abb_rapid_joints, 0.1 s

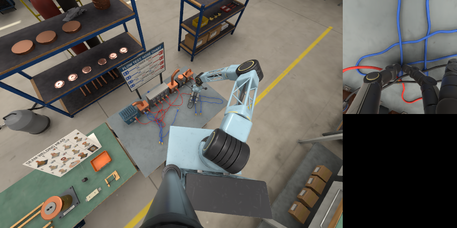R joints 27 91 40 80 -80 40 -120, 753 1 28, 0 0 -100, -98 19 0, 0, tips 0 -8 177, 30 121 160, 0 15 178, -30 124 157. Torso joints 903. Base. Head 5 68. Camera -3 209 1179, 38 4 -92, 10 -100 0
MoveAbsJ [27.0,91.2,39.9,79.7,-79.7,40.3,-120.2], vmax, fine, tool0;
g_MoveTo 0.2;
Set_thumb [0.0,-8.4,176.5];
Set_index [30.3,121.5,159.9];
Set_middle [0.0,15.0,177.9];
Set_ring [-30.3,124.4,157.0];
Set_torso [902.8];
Set_base [0.0,0.0,0.0];
Set_head [5.5,67.5];

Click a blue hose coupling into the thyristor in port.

MoveAbsJ [27.0,91.2,39.8,79.6,-79.8,40.2,-120.2], vmax, fine, tool0;
g_MoveTo 0.0;
Set_thumb [0.0,1.6,171.5];
Set_index [30.3,122.5,158.9];
Set_middle [0.0,-1.0,171.9];
Set_ring [-30.3,120.4,161.0];
Set_base [0.1,0.0,0.0];
Set_head [5.3,67.5];
